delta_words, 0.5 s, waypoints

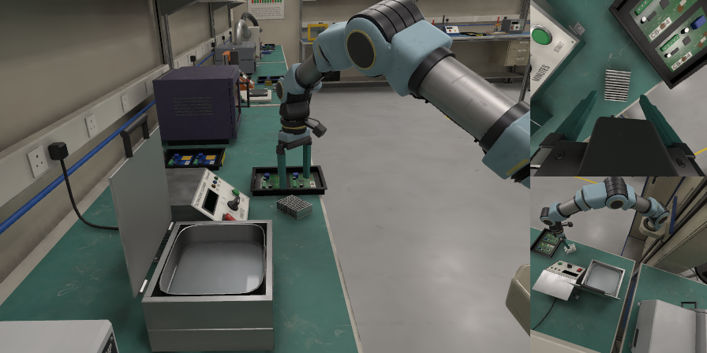R 67 434 957, 1 100 0, 75 -1 66, 79. Camera 1395, -1 40 91, 100 3 0

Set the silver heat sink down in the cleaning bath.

R left 1 down 76 near 2 tipaway 0
